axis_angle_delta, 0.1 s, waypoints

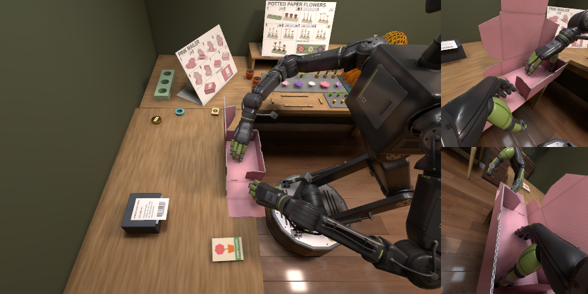R 495 -41 795, 2 3 -100, 35 93 3, 96, tips 15 -12 123, 21 106 124, 4 106 125, -12 107 122, -27 101 104. L 423 166 831, -22 -60 -77, -94 34 0, 72, tips 15 -5 125, 21 -91 126, 4 -92 125, -13 -90 122, -28 -92 108. Base. Camera 619 548 1533, -2 -63 -77, -100 0 2

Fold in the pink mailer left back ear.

right position: -0.2 -0.2 -1.3; rotation: -0.79 0.61 -0.09 2.3; thumb: 0.1 0.1 0.1; index: 0.0 0.0 0.0; middle: -0.4 0.6 0.0; ring: 0.0 0.1 0.0; little: -0.1 0.3 -0.2
left position: 3.9 3.5 0.6; rotation: -0.23 0.24 0.94 4.8; gripper: 6.4; thumb: 0.0 0.1 -0.1; index: 0.0 0.1 -0.1; middle: 0.0 0.3 0.0; ring: 0.0 0.1 0.0; little: 0.0 0.0 0.0
base: 0.0 0.0 0.0
